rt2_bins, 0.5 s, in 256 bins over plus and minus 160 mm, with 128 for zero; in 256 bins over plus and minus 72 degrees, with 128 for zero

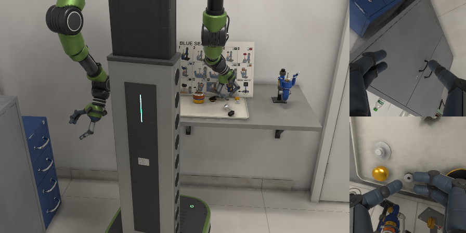R 444 -250 779, 5 -9 -99, -47 87 -10, 15, tips 0 -17 129, 12 16 131, -12 15 130. L -82 341 784, -23 66 -72, -54 -70 -47, 72, tips 0 45 145, 12 -44 146, -12 -44 146. Base. Camera -1352 -449 1567, 86 23 -45, 26 -97 0

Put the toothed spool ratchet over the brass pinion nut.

0 127 128 123 128 128 128 223 128 128 128 128 128 128 128 128 128 128 128 128 128 128 128 108 128 128 128 128 128 128 128 128 128 128 128 128
